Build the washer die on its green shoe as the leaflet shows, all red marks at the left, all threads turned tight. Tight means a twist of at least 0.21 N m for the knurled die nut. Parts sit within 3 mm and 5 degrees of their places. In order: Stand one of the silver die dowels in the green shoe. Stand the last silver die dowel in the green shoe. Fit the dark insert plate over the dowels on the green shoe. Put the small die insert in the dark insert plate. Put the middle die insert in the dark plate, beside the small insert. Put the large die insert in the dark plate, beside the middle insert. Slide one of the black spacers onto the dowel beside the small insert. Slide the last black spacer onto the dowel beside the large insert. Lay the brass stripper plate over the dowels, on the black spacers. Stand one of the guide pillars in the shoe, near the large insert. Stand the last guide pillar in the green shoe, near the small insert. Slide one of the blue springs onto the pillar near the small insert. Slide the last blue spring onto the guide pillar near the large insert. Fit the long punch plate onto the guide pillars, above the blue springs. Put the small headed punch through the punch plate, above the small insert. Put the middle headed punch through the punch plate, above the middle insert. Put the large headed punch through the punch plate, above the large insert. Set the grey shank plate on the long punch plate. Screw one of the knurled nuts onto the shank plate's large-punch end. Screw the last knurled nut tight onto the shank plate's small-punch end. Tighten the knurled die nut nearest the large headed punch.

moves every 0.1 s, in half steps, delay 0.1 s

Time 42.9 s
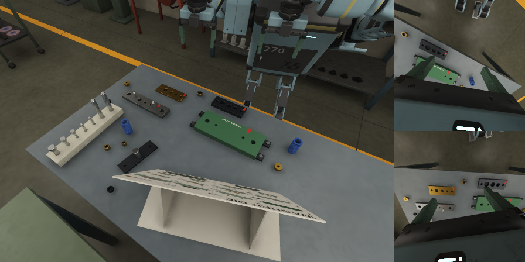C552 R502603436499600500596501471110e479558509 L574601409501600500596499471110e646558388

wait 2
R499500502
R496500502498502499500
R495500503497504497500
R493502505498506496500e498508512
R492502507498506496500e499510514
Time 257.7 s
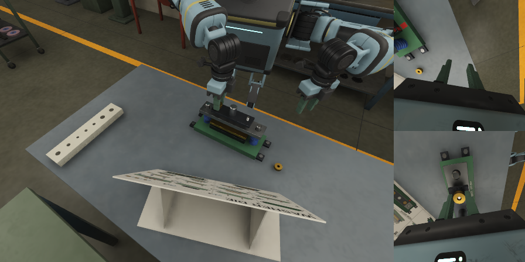C552 R520627374500600499549501587027e488559443 L599633371501600500595499532037e670588399

R497504503502498501510
R497504503502498501507
hold
hold
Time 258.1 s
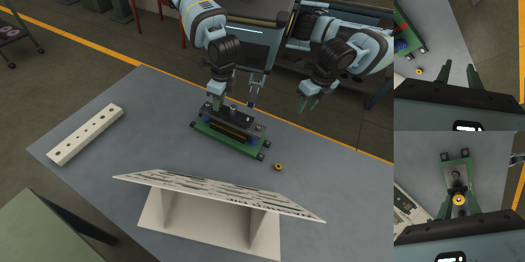C552 R520628374500600500549500587034e488559442 L599633371501600500595499532037e670588399

R500498500500498500500
R500498500500484500500
R500498500500466500500e483514496
R500500500500436500500
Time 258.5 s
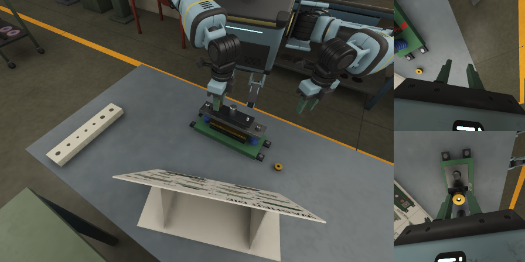C552 R520628374499600500541501591034e488559442 L599633371501600500595499532037e670588399

R498502499500408500500
R500500500500396500500
R501500498500394500500
R502500501500396500500
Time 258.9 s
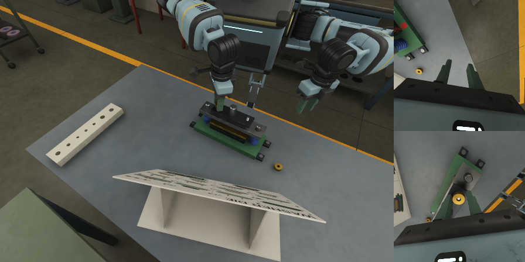C552 R520628374500600499474501596034e483563441 L599633371501600500595499532037e670588399

R500500500500396500500
R500500500500394500500
R501500498500394500500
R500500500502394501500
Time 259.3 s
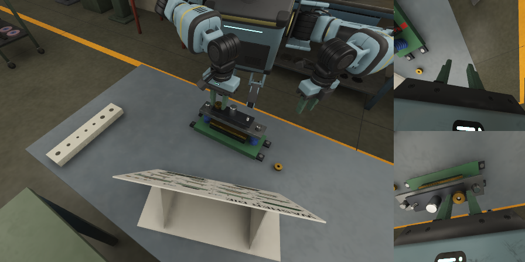C552 R520628374500600499412500547034e480568440 L599633371501600500595499532037e670588399

R500500500502396501500e497510497
R500500500500394500500
R501500498501394498500
R500500500500394500500
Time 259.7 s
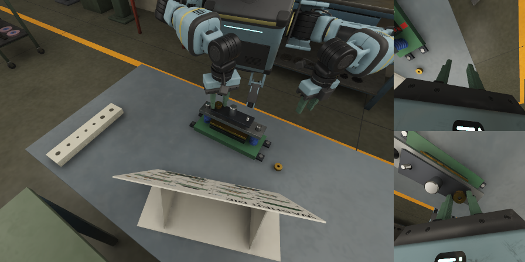C552 R520628374499600499402499480034e479571439 L599633371501600500595499532037e670588399

R500500500500394500500
R500500500500394500500
R500502500500394500500
R500500500500396500500e497504500
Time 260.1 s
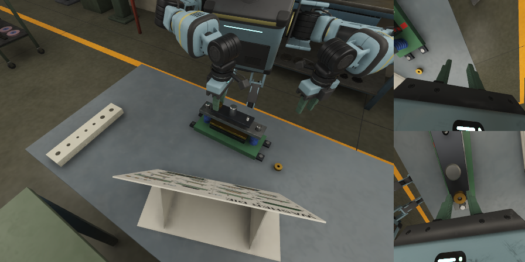C552 R520628374500600499456499410034e477575438 L599633371501600500595499532037e670588399

R500500500502394501500
R502500501502394501500e503500500
R502500501500394500500
R500500500500394500500
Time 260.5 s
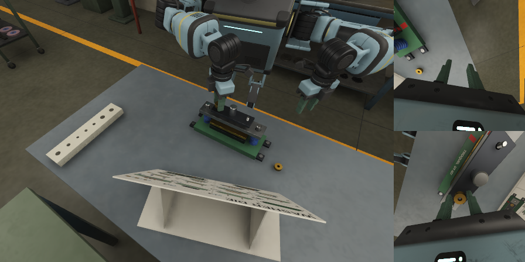C552 R520628374499600499535500406034e477576438 L599633371501600500595499532037e670588399

R500500500502394501500
R500500500500394500500
R500500500500394500500
R500500500502396501500
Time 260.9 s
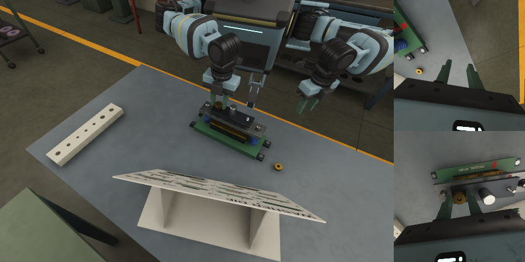C552 R520628374500600499592500461034e476578437 L599633371501600500595499532037e670588399

R501500498500402500500e503504497
R500500500500440500500
R500500500500480500500
R500500500
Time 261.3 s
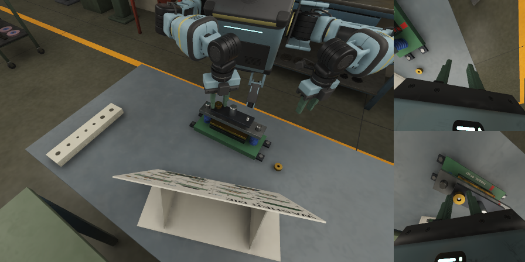C552 R520628374500600499599500515034e476580437 L599633371501600500595499532037e670588399

hold
R500500500500500500467
hold
hold
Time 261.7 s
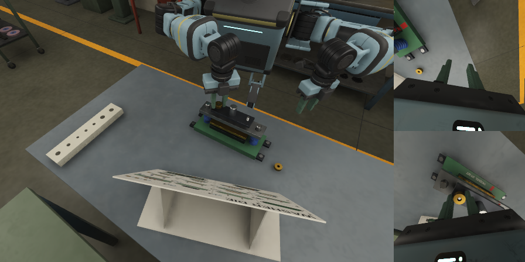C552 R520628374500600499599500517027e476580437 L599633371501600500595499532037e670588399

hold
R502500501500508500500
R502500501500546500500
R502500501500588500500
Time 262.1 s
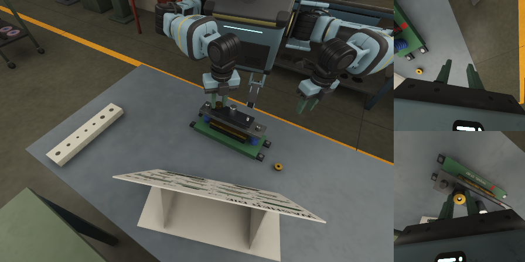C552 R520628374500600499600500510027e476580437 L599633371501600500595499532037e670588399

R502500501500606500500
R500500500500608500500
R500500500500608500500e502488504
R500500500500608500500
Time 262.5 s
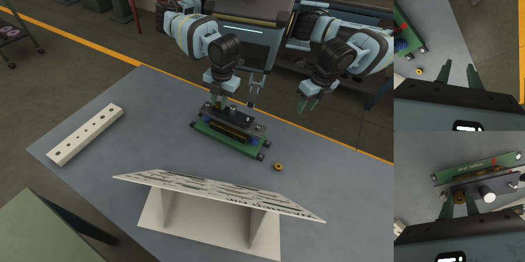C552 R520628374500600500577500436027e477578437 L599633371501600500595499532037e670588399

R499500502500610500500
R499500502500608500500e501486506
R499500502500608500500
R499500502500608500500
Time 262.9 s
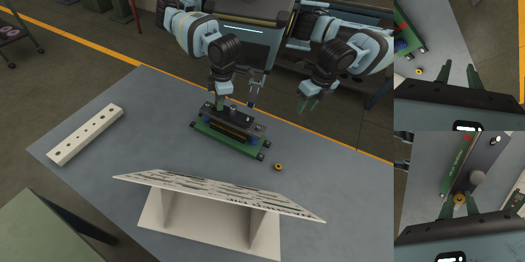C552 R520628374500600500505500400027e478575438 L599633371501600500595499532037e670588399

R499500502500610500500
R499500502500610500500e505480507
R499500504499608502500
R499500504499610502500
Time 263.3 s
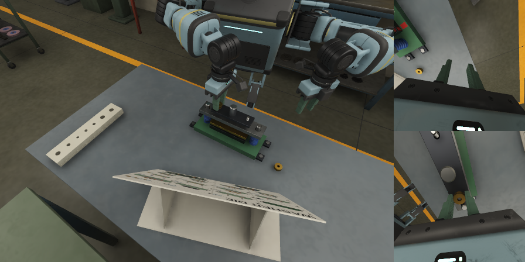C552 R520628374500600499430500429027e479572438 L599633371501600500595499532037e670588399

R497500503500610500500
R499500502501610498500
R499500502502608501500
R499500504502608501500
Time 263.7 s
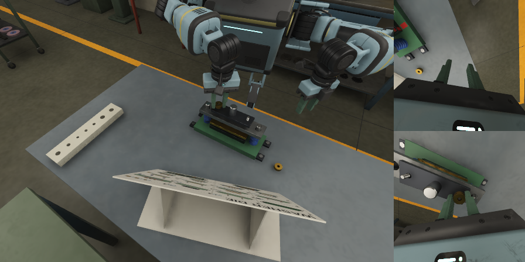C552 R520628374500600499400500504027e480569439 L599633371501600500595499532037e670588399

R499500504500610500500e512478504
R500500503500610500500
R500500503500608500500
R500500503502608501500
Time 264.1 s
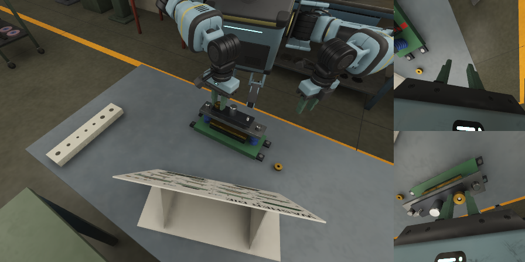C552 R520628374500600499436501577027e482565441 L599633371501600500595499532037e670588399

R500500503502608501500
R500500503500610500500
R500500503500608500500e521478506
R499500502500602500500
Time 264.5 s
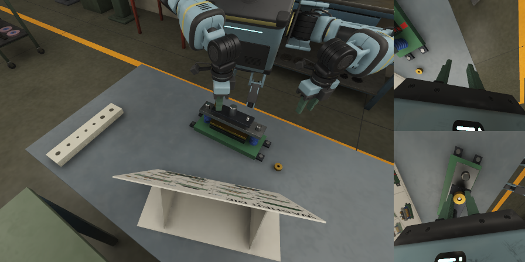C552 R520628374500600499503501600027e485562442 L599633371501600500595499532037e670588399

R499500502500562500500
R500500503500522500500
hold
hold
